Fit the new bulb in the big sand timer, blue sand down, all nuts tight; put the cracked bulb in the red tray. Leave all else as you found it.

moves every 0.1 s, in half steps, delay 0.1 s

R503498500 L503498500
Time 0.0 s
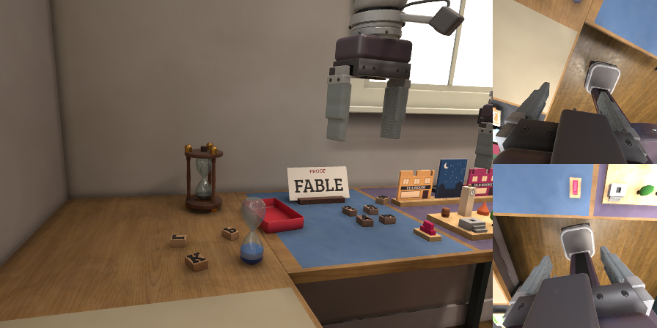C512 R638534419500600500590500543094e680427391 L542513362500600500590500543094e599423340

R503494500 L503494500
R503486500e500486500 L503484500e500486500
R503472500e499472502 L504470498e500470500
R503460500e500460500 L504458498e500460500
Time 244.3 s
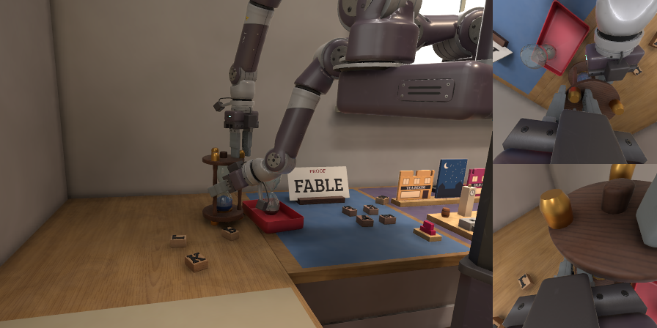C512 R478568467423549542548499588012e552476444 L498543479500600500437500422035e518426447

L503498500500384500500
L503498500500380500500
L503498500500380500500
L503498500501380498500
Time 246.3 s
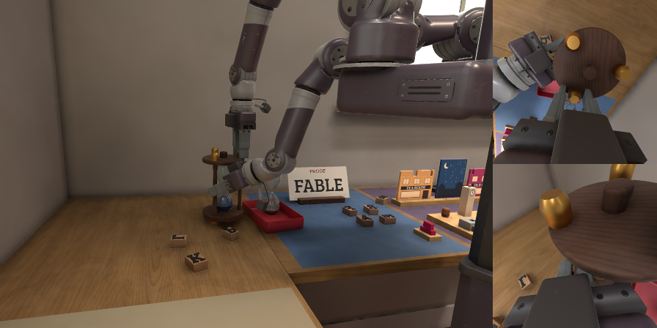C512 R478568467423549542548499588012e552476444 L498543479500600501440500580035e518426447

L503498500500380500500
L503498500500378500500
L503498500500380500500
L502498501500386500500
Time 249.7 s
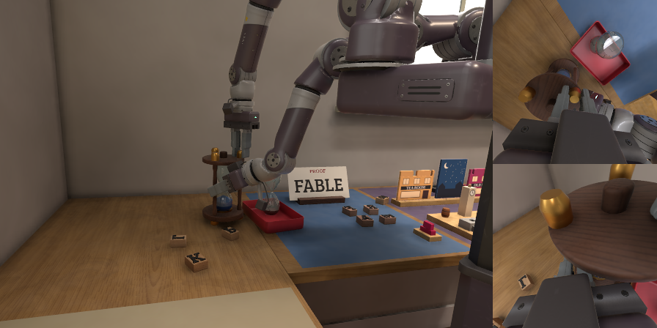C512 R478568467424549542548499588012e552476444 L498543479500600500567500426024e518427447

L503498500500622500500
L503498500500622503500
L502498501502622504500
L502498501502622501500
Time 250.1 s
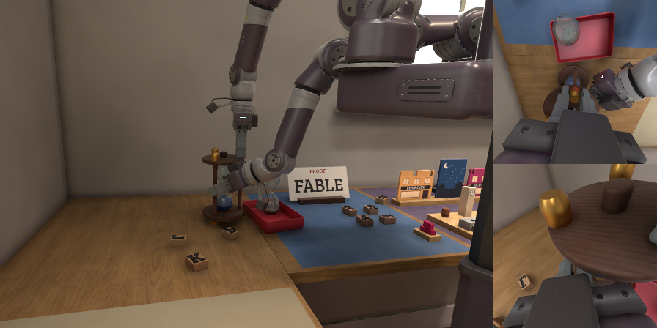C512 R478568467424549542548499588012e552476444 L498543479500600500484500401024e518427447

L502498501500616500500
L502498501500588500500
L503498500502552501511
L503498500502524501500
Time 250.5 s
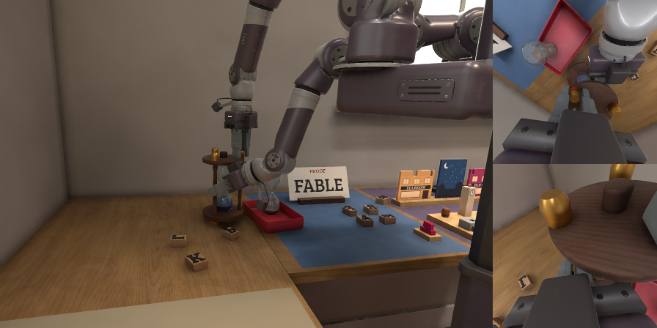C512 R478568467424549542548499588012e552476444 L498543479500600500428500430035e518427447

hold
L503498500500502500500
L503498500500492500500
L503498500500450500500
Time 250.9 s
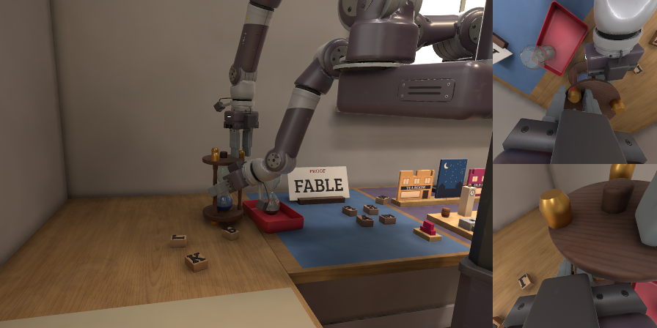C512 R478568467423549542548499588012e552476444 L498543479500600500427500431035e518427447

L503498500500406500500
L503498500500384500500
L503498500500382500500
L503498500500380500500
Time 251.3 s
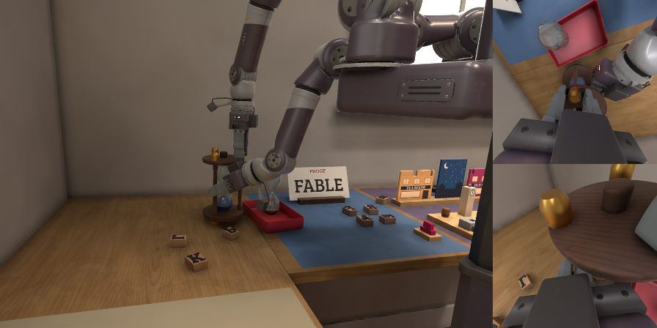C512 R478568467423549542548499588012e552476444 L498543479500600500497500400035e518427447

L503498500500380500500
L503498500501378498500
L503498500501380498500
L503498500498380499500
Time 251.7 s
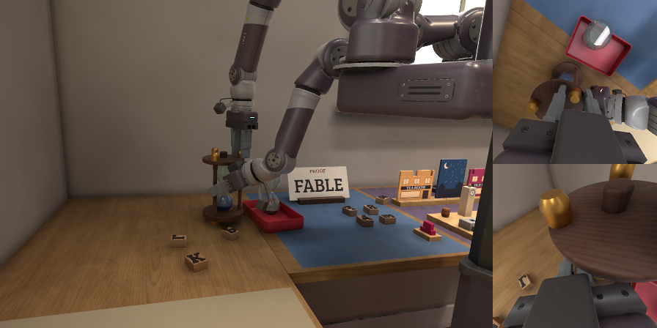C512 R478568467423549542548499588012e552476444 L498543479500600501576500435035e518426447

L503498500498380499500
L503498500500380500500
L503498500500378500500
L503498500500378500500
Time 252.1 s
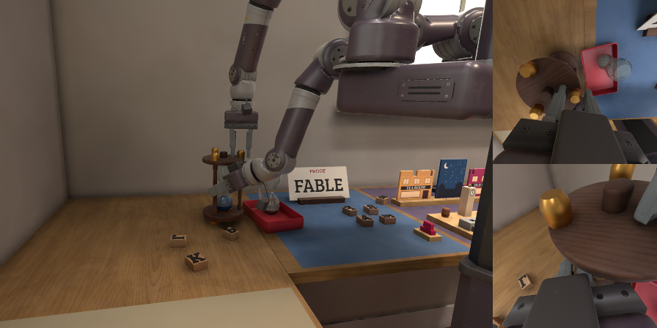C512 R478568467423549542548499588012e552476444 L498543479500600500598500519035e518427447

L503498500500380500500
L503498500500380500500
L503498500501380498500
L503498500501380498500
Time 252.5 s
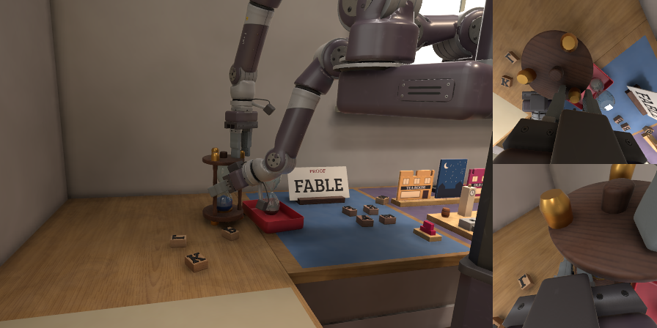C512 R478568467423549542548499588012e552476444 L498543479500600500546500589035e518427447

L503498500500380500500
L503498500500380500500
L503498500500380500500
L503498500500380500500
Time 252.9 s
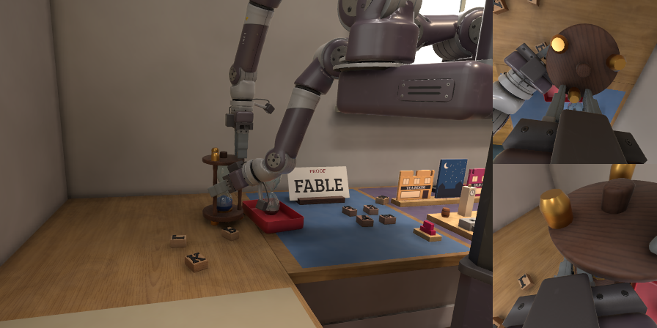C512 R478568467423549542548499588012e552476444 L498543479500600500460500591035e518427447

L503498500500380500500
L503498500501380498500
L503498500501380498500
L503498500500380500500
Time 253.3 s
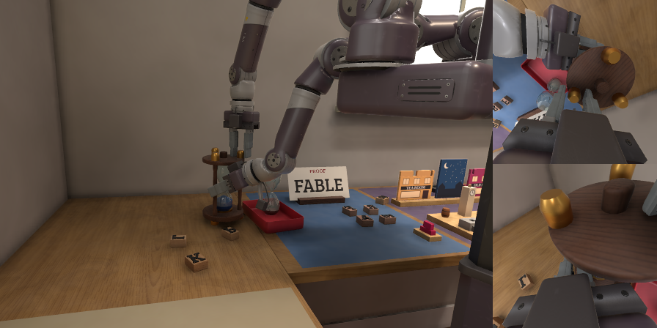C512 R478568467423549542548499588012e552476444 L498543479501600500403500525035e518427447

L503498500500386500500
L503498500500414500500
L503498500500450500488
L503498500500478500500
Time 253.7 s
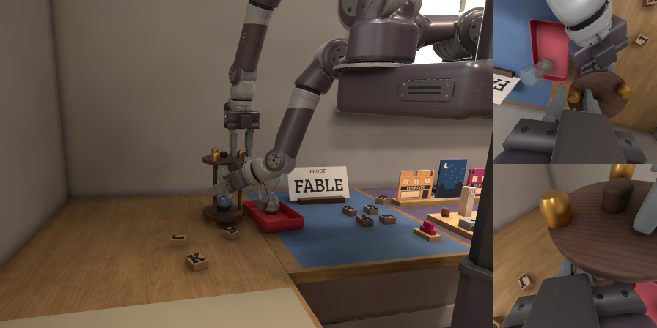C512 R478568467423549542548499588012e552476444 L498543479500600501407501463033e518426447

hold
L503498500499500502497
hold
L502498501500500500500
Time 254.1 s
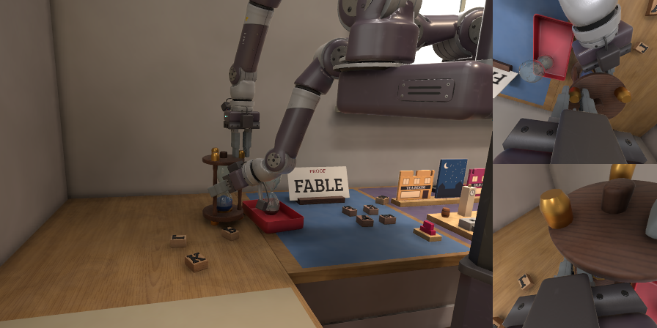C512 R478568467423549542548499588012e552476444 L498543479500600500408500460024e518426447

L502498501500500500496
L503498500500500500509
hold
hold
hold
